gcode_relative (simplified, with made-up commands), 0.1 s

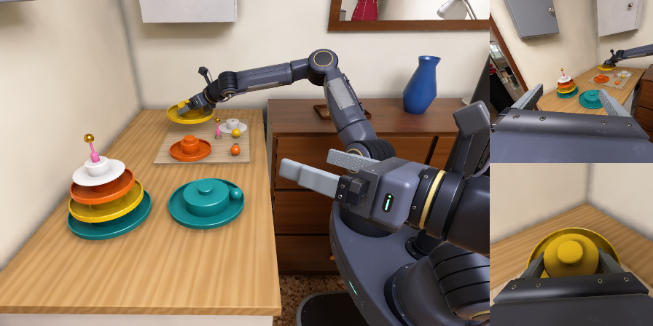R 593 -616 117, 68 -51 -53, -60 -80 0, 93. L 356 177 327, 67 -74 -7, -72 -63 -28, 110. Base. Camera 476 495 526, -7 -85 -52, -100 9 -1

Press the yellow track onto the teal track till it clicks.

T1 G91 G1 X-2.3 Y23.6 Z5.0 A0.0 B0.0 C2.1 S83.2
T2 G91 G1 X-0.4 Y0.3 Z0.1
